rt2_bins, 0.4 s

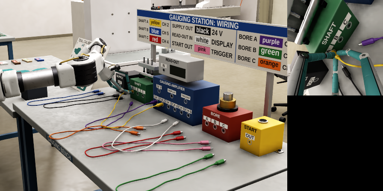R 799 122 898, 74 12 -66, -65 -11 -75, 7, tips 0 -5 195, 11 5 199, -10 7 199. Base. Camera 97 -1699 1447, 38 88 -28, 92 -39 -1

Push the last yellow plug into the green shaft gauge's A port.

0 128 128 128 128 128 128 238 128 117 131 150 139 138 106 140 138 128 128 128
